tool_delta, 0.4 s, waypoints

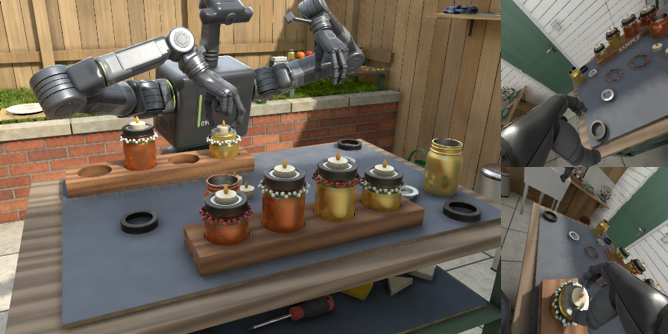R -70 294 1088, 1 100 0, 97 -1 -25, 47, tips 15 15 124, 24 77 125, 6 77 126, -10 41 62, -21 40 56. L 231 213 1299, 1 100 -1, -48 1 88, 74, tips 15 -2 124, 24 -91 126, 6 -92 125, -10 -40 66, -21 -39 60. Base. Camera 1290, 0 36 93, 100 0 0

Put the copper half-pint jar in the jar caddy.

R500502418500500517501i500501500m500502500r500499503l500499503 L500500500t500500500i500500500m500500500r500500499l499500500 B500500500
